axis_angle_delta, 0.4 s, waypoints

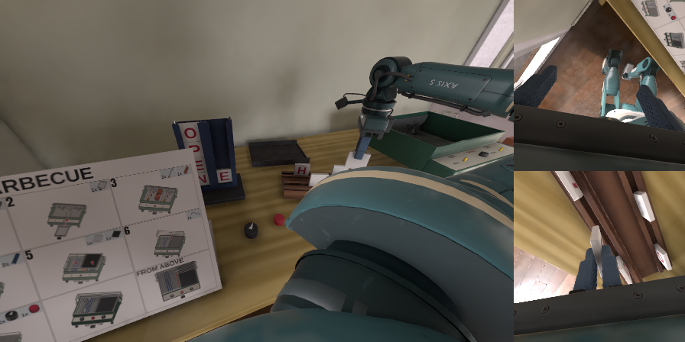R 139 -599 935, -1 0 -100, 31 -95 -1, 8. L 309 288 1110, 0 1 -100, 0 -100 -1, 110. Base. Head -50 36. Camera 86 -67 1193, 52 -62 -59, -77 -64 0

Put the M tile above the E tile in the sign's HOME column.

right position: 7.0 4.9 5.1; rotation: -0.01 0.01 -1.00 30.7; gripper: 0.0
base: 0.0 0.0 0.0
head: 0.1 -0.1
